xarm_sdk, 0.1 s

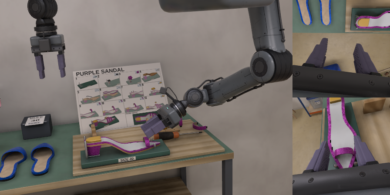R 342 -71 93, 50 72 -48, 82 -57 -1, 53. L 509 175 334, 1 -1 -100, -71 -71 0, 56. Base. Camera -415 716 504, 67 -70 -25, -74 -67 -7
right.set_servo_cartesian([342.2, -71.4, 93.0, -178.8, -61.5, 54.1])
right.set_gripper_position(475)
left.set_servo_cartesian([509.0, 175.3, 334.5, -179.9, -0.5, -45.1])
left.set_gripper_position(506)
base.move(0.0, 0.0, 0.0)

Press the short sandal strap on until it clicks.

right.set_servo_cartesian([343.3, -69.9, 92.8, -179.5, -56.9, 54.7])
right.set_gripper_position(114)
left.set_servo_cartesian([509.1, 175.1, 334.5, -179.9, -0.5, -45.2])
